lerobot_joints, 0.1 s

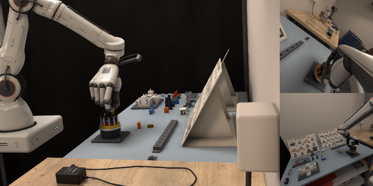R joints -24 11 117 -64 91 107, 493 38 112, 0 -6 -100, -4 -100 6, 6, tips 25 49 154, 25 91 158, 9 62 105, -14 57 93, -30 56 84. Torso joints 506. Base. Camera 949 -1181 424, -26 95 -19, 96 25 -9
{"j1.pos": -24.3, "j2.pos": 11.1, "j3.pos": 116.7, "j4.pos": -63.8, "j5.pos": 90.7, "j6.pos": 106.7, "grip.pos": 5, "thumb_x.pos": 24.8, "thumb_y.pos": 49.2, "thumb_z.pos": 154.1, "index_x.pos": 25.0, "index_y.pos": 91.2, "index_z.pos": 157.9, "middle_x.pos": 9.1, "middle_y.pos": 62.1, "middle_z.pos": 105.0, "ring_x.pos": -14.0, "ring_y.pos": 57.2, "ring_z.pos": 93.3, "little_x.pos": -30.0, "little_y.pos": 55.9, "little_z.pos": 84.2, "t1.pos": 506.3, "forward.pos": 0.0, "left.pos": 0.0, "turn_left.pos": 0.0}

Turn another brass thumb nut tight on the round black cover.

{"j1.pos": -23.1, "j2.pos": 8.9, "j3.pos": 119.6, "j4.pos": -63.6, "j5.pos": 89.3, "j6.pos": 106.9, "grip.pos": 3, "thumb_x.pos": 24.7, "thumb_y.pos": 48.9, "thumb_z.pos": 154.1, "index_x.pos": 25.3, "index_y.pos": 85.0, "index_z.pos": 157.0, "middle_x.pos": 8.8, "middle_y.pos": 62.1, "middle_z.pos": 104.5, "ring_x.pos": -13.9, "ring_y.pos": 57.2, "ring_z.pos": 94.3, "little_x.pos": -30.4, "little_y.pos": 56.0, "little_z.pos": 83.5, "t1.pos": 506.2, "forward.pos": -0.3, "left.pos": 0.2, "turn_left.pos": 0.1}
